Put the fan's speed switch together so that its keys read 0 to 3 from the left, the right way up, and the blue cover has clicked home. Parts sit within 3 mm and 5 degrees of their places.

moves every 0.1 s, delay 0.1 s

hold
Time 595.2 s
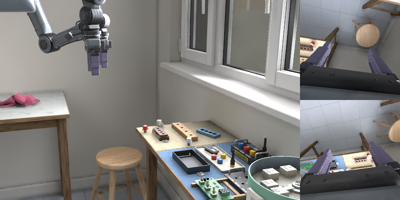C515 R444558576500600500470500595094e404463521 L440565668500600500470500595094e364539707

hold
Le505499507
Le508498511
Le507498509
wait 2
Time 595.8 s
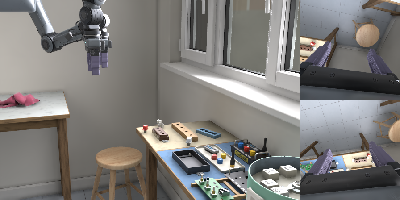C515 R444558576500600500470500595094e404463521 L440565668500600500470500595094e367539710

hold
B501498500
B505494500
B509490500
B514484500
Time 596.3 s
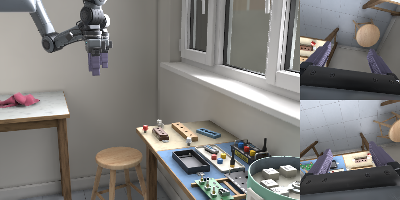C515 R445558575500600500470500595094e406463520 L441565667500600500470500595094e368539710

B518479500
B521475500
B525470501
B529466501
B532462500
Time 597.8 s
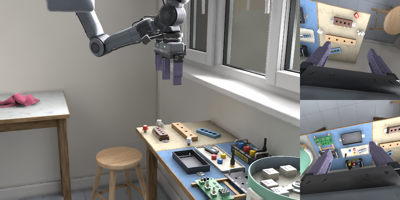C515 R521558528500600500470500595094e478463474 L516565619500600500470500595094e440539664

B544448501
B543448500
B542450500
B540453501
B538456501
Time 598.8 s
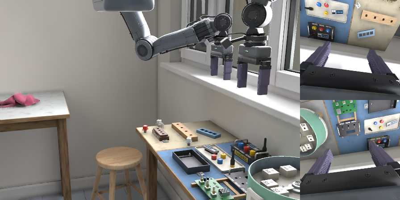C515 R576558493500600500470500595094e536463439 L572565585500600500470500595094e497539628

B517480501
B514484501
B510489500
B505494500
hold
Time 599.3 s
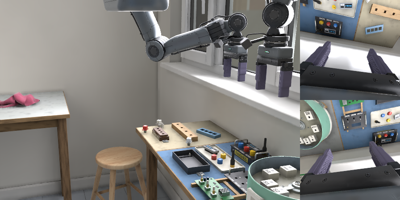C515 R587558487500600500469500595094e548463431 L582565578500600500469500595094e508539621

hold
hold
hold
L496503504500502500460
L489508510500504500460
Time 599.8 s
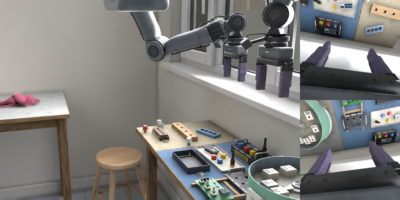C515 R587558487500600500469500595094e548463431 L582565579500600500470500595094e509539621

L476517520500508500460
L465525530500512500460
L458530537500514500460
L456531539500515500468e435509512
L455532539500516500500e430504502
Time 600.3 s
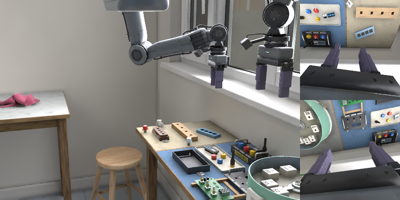C515 R587558487500600500469500595094e548463431 L565577594500600500490500599041e490544630

L454533539500516500500e434498503
L455532539501516500500e439493505
L456531540501516500500e443489501
L456532539500515500500e446485494
L455532539500515500500
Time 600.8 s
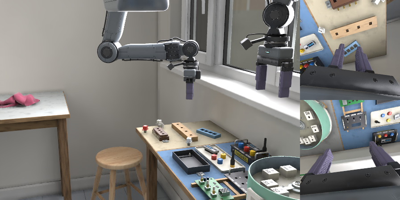C515 R587558487500600500469500595094e548463431 L540595616500600500521500598031e454543631

L455532539501516500500
L456532539501516500500
L458531538500515500500
L460531535500514500500
L471530526501511500500
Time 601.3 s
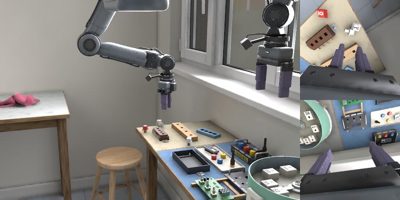C515 R587558487500600500469500595094e548463431 L516613637500600499548501588031e433533616

L483527517501506500500
L493519509501503500500
L498510502
L500504499500500500500
hold
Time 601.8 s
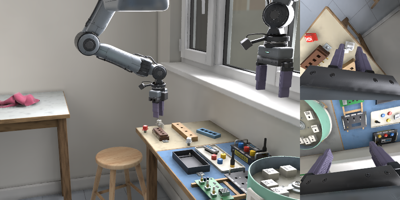C515 R587558487500600500469500595094e548463431 L509624643500600500556500583031e431532615

hold
hold
L499504501500500500503
L499509502
L499513502
L499515500
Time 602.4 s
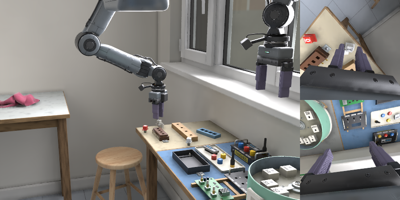C515 R587558487500600500469500595094e548463431 L509626644500600500556500583031e432532615

L500512500
L500508500
hold
hold
L500500500500500500477
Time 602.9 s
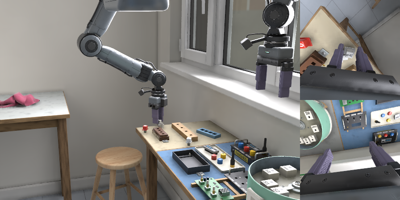C515 R587558487500600500469500595094e548463431 L508631644500600500556500583034e433534617

hold
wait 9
L500500500500500500490
hold
hold
hold
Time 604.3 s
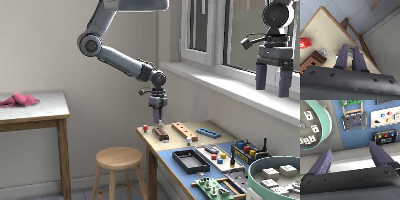C515 R587558487500600500469500595094e548463431 L508631644500600500556500583017e433534617

hold
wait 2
L499499501
L497497502
L497494502
L498490501
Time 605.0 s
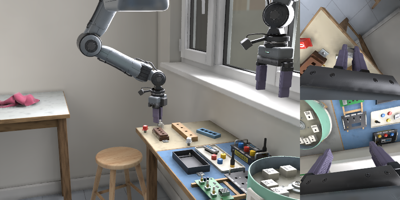C515 R587558487500600500469500595094e548463431 L508631644500600500556500583017e433533617

L499480500
L500472499500503500500
L500477496500513500500
L501487493500524500500
L501495489500534500500
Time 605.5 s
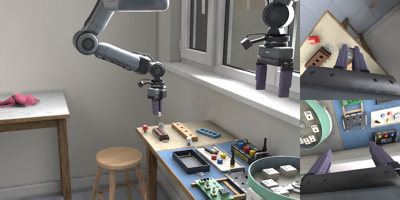C515 R587558487500600500469500595094e548463431 L507620644500600500563500578017e430531614

L502499486500541500500
L502500485500545500500
L502500485499545500500
L502501484499545500500e505499537
L502501484500545500500e509499538
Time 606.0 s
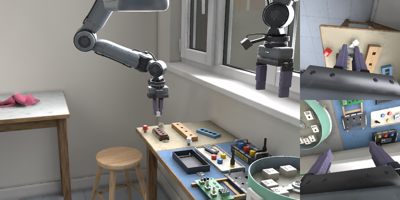C515 R587558487500600500469500595094e548463431 L508619637500600500599500511017e426529635

L502500485500545500500e513499539
L502500485500545500500e517498538
L502500485500545500500e521499535
L502500485499545500500e523500531
L502500485499545501500e525500527
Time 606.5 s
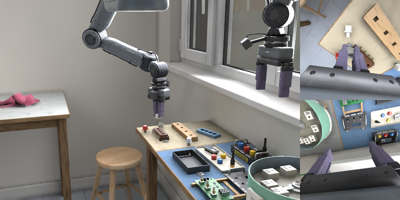C515 R587558487500600500469500595094e548463431 L509619628500600501572500430017e435528657

L501500485500545501500e526500523
L501500485500544500500e526500520
L501500485499544500500e526501518
L501500485499545500500e526501515
L501500485500545500500e526502511
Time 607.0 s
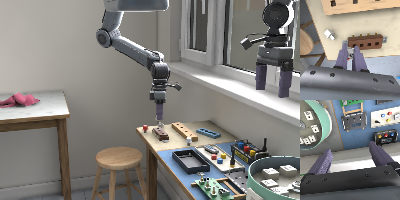C515 R587558487500600500469500595094e548463431 L510619620500600500493500400017e449528670

L501500485500545500500e527502509
L501500486500545500500e527502507
L501500486500544500500e526502505
L501501486500541501500
L501503490500530501500
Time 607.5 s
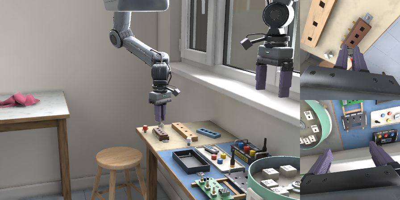C515 R587558487500600500469500595094e548463431 L510619612500600501419501442017e464529675

L500505494499518500500
L499508498499508500500
L500510500
L501506499
hold
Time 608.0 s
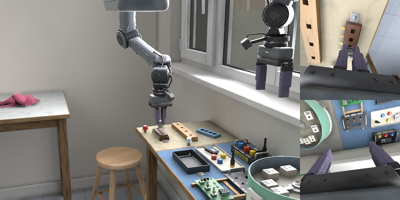C515 R587558487500600500469500595094e548463431 L510622609500600500405500470017e471529676

hold
L500500501
L499502502
L499503503
L499504502
L499504500
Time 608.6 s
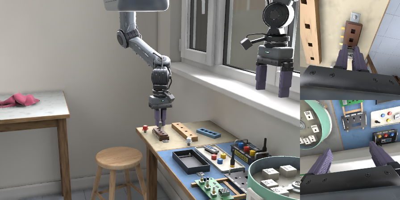C515 R587558487500600500469500595094e548463431 L510623609500600500405500470017e472529676

L499504500
L500504500e506499501
L501504500e509499502
L501505500e508499501
L500505500
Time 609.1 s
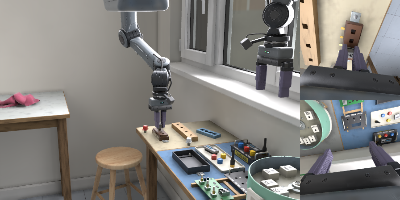C515 R587558487500600500469500595094e548463431 L510626610500600500405500470017e474529677

L500504500
L500504500
L500504500500500500515
hold
hold
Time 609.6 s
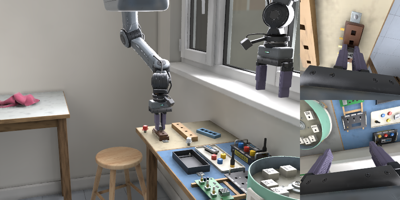C515 R587558487500600500469500595094e548463431 L510628610500600500405500470017e475529676

hold
hold
hold
hold
hold
L500495500500501500505
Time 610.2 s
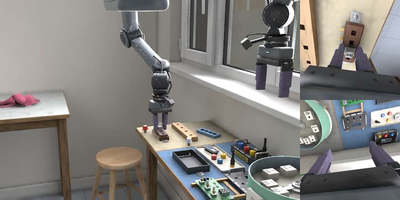C515 R587558487500600500469500595094e548463431 L510628610500600500405500470032e475529676

L500488500500500500500
L500482502500497500500
L500480504498492501500
L501487509495481505500
L502495514492468508500
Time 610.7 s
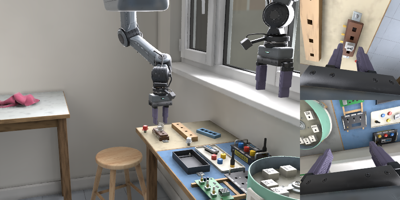C515 R587558487500600500469500595094e548463431 L510620611499600497408498461037e473527678

L502499518492460511500
L502500521492457514500
L503500521493456516500
L502499520494456518500
L502499520495456521500
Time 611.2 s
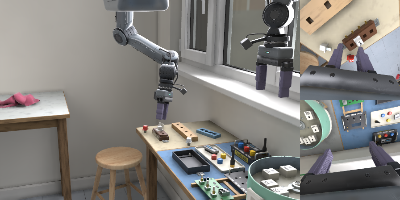C515 R587558487500600500469500595094e548463431 L511620621484596476466472410037e467526680

L502499520496457523500e511497506
L503498520498459525500e522490515
L503498521500461527500e528485518
L504498521501462529500e530486514
L503500520501464529500e531488510
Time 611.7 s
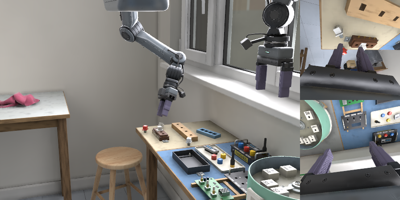C515 R587558487500600500469500595094e548463431 L513619632470583453553474419037e475522685

L502508516501472524500e530494503
L502516512502480518500e527502495
L501517505501490510500e520506491
L500513501500497504500
L500507500
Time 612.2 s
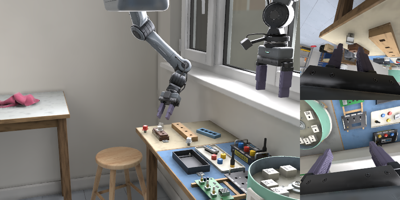C515 R587558487500600500469500595094e548463431 L514625639464572441585500447037e489520685

hold
hold
L499505501501500499495
L498510501
L498513500500500500500
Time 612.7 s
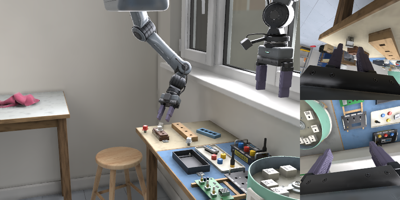C515 R587558487500600500469500595094e548463431 L513627639464573442585500447037e491521684

L500515500
L501512501
L500508500
hold
L500501500
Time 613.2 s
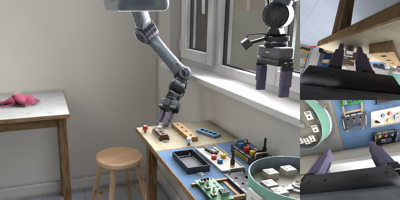C515 R587558487500600500469500595094e548463431 L513633639464573442585500448032e494524679

L500500501500500500479
hold
hold
hold
hold
L500500500500500500490
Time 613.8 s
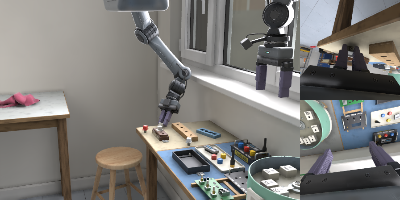C515 R587558487500600500469500595094e548463431 L513633639464573442585500447017e494524679

hold
hold
L500495500
L500488500
L500478500500499501500
L501472497501496503500e489484520
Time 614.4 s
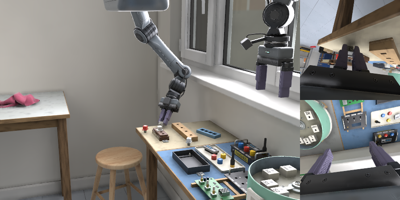C515 R587558487500600500469500595094e548463431 L513631639464573442585500447017e493523681

L502478489504487510500e493490513
L503488481506478517500
L503495474507472522500
L504499472509468526500e499507493
L505500472509467528500e500508491
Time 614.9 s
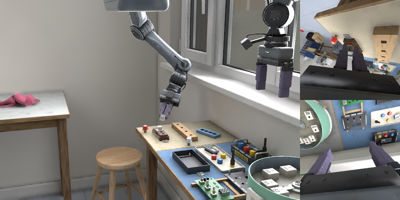C515 R587558487500600500469500595094e548463431 L514622632466570438594525476017e488521685

L506499472509467529500
L504499472509468530500
L503499472508468531500
L504499472508469531500e499509490
L505499472508470532500e500508490
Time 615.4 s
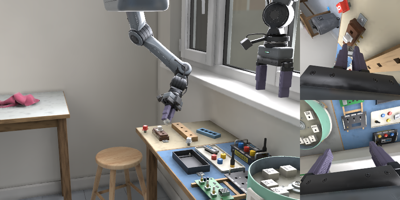C515 R587558487500600500469500595094e548463431 L517621616470563429561570537017e486527678

L506499472507470533500e498511485
L504499472507471534500
L504499472506472534500e499509486
L505499472506472534500e500508487
L504499472506473535500
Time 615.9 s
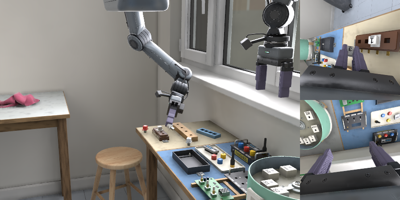C515 R587558487500600500469500595094e548463431 L519621600474556421481577561017e486532671

L504499472505474536500
L505498472504475537500e501509483
L505499473505476537500e502507485
L505499475504478535500
L503500478503481531500
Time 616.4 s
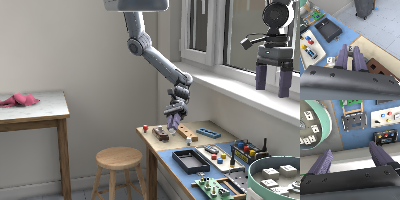C515 R587558487500600500469500595094e548463431 L522620585478548415414532540017e486537661

L501506485502488520500
L501512494501494509500
L501514499501498503500
L501512500
L501507500
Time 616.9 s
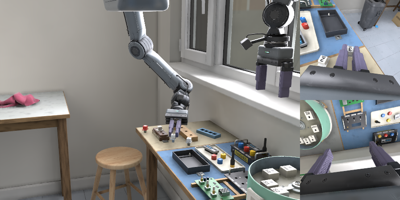C515 R587558487500600500469500595094e548463431 L523624578481544412402500522017e488540653

hold
L499500500500500500500
hold
L500500500
hold
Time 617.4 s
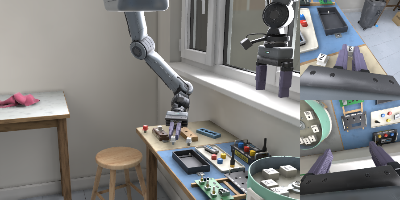C515 R587558487500600500469500595094e548463431 L523626578480544412402500522017e490540652

L500501500
L500503500
L501505501
L501505501
L500504500
L499503500
